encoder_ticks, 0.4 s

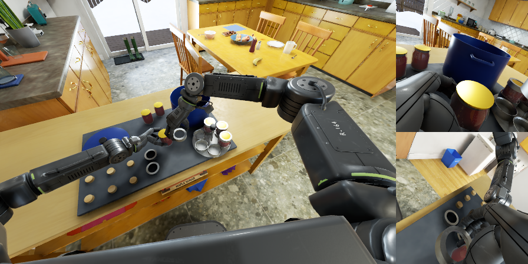R joints 88 23 -95 87 121 -64 -65, 463 26 158, 1 1 -100, -49 87 0, 50, tips 13 7 104, 21 70 105, 5 69 105, -8 36 47, -18 35 43. L joints 50 57 -81 107 53 -6 80, 503 93 84, -3 -87 -50, -100 3 0, 48, tips 13 -9 104, 20 -69 105, 5 -69 105, -8 -36 47, -18 -35 42. Torso joints 722. Base. Camera 130 -8 585, 61 -8 -79, -12 -99 0
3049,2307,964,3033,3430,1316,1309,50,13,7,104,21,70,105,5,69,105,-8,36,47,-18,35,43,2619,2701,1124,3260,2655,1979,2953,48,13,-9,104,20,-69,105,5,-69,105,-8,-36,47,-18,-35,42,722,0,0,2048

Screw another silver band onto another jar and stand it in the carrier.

3068,2316,965,3039,3454,1288,1282,35,15,30,101,19,57,104,5,59,103,-9,36,47,-18,35,43,2518,2616,1230,3337,2520,1855,3010,33,14,-26,102,20,-62,104,5,-61,103,-8,-36,47,-18,-35,43,720,0,0,2048
